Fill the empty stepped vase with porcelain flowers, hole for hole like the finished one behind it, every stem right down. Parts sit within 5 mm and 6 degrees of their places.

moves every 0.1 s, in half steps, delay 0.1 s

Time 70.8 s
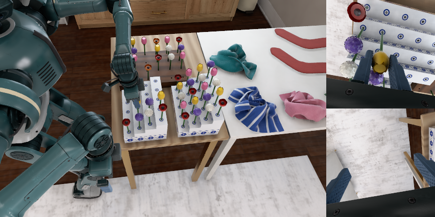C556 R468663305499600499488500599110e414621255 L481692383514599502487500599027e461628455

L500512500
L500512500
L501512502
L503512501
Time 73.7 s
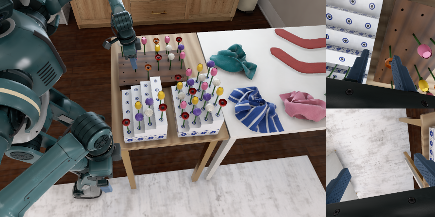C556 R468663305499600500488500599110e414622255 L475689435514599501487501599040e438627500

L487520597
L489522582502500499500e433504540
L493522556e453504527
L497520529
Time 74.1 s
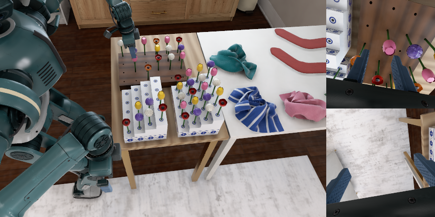C556 R468663305499600499488500599110e414622255 L472694455514599502487500599040e421630513

L499514512
hold
hold
hold
L499524498
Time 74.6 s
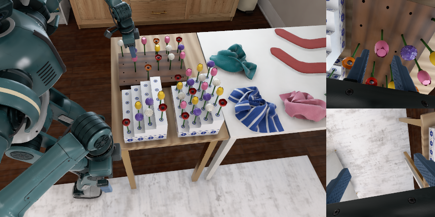C556 R468663305499600499488500599110e414621255 L472696457514599502487500599040e418631514

L499548498
L499554498
L500544500
L500526500
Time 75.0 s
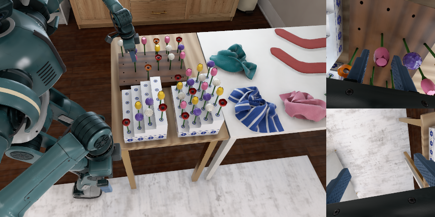C556 R468663305499600499488501599110e414621255 L472704457514599502487500599040e419634514

hold
hold
L500500500500500500480
hold
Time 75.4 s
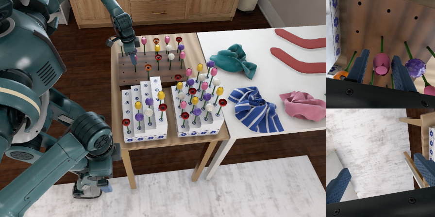C556 R468663305499600499488501599110e414621255 L472707457514599502487500599040e419636514

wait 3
L500500500500500500492
hold
hold
L500484500
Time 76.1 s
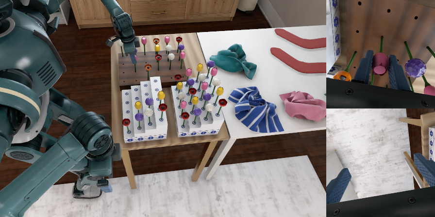C556 R468663305499600499488501599110e414621255 L472707457514599502487500599027e419636514

L500468500
L500462500
L500462500
L500462500
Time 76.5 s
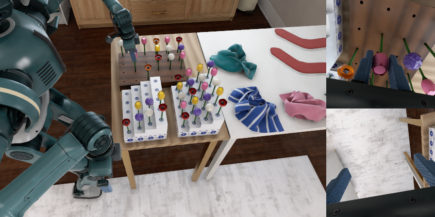C556 R468663305499600499488500599110e414621255 L472702457514599502487500599027e418634514

L499462498
L498458488
L495458473e514474493
L490464442e542478476
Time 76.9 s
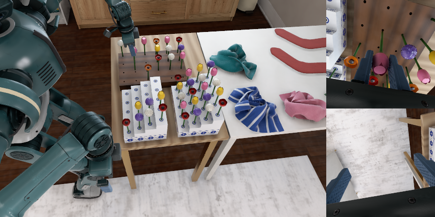C556 R468663305499600499488501599110e414621255 L471693456514599502487500599027e418631514

L484470414e562478463
L483478398
L486484395
L492490394498500501500
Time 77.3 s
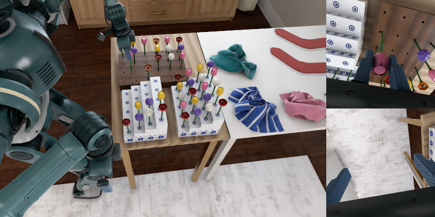C556 R468663305499600499488501599110e414621255 L469687439514599503487499599027e430626506

L495496392
L500500392
L503502393
L505504393
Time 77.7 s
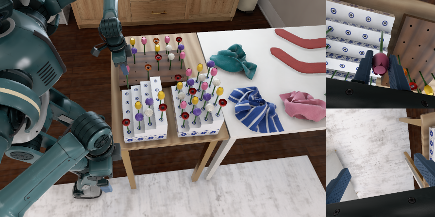C556 R468663305499600499488501599110e414621255 L468685416513599502486499599027e448624488

L508508394e547500401
L508512399e538500399
L507514406
L505518427
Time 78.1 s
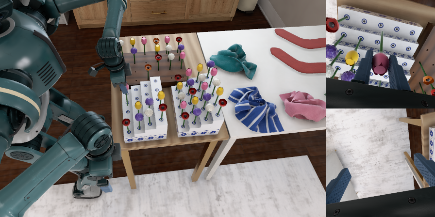C556 R468663305499600499488501599110e414621255 L469687393514599503486499599027e459624466

L505524453
L504528478
L501528493
L500516500
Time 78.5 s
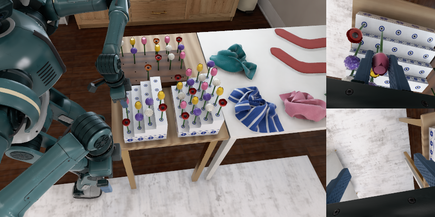C556 R468663305499600499488501599110e414621255 L470692381514599502487500599027e461627455

hold
hold
L500502500
L500506500
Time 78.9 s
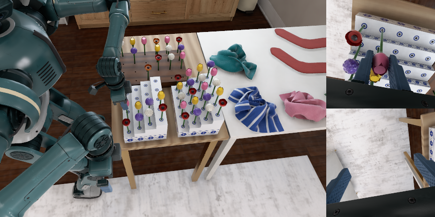C556 R468663305499600499488501599110e414621255 L470694381514599502487500599027e462628454

L500510500
L500512500
L500512500
L500510500
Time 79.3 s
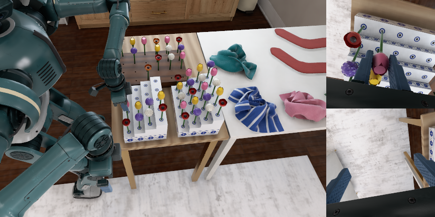C556 R468663305499600499488500599110e414621255 L470696381514599502487500599027e462629454

L500510500
L500512500
L500512500
L500512500
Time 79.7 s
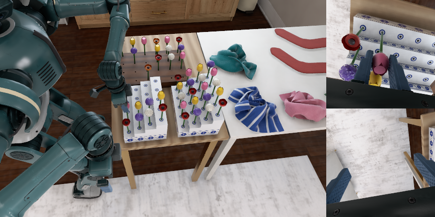C556 R468663305499600499488500599110e414621255 L470699381514599502487500599027e462631454

L500510500
L500510500
L502512499
L502512499
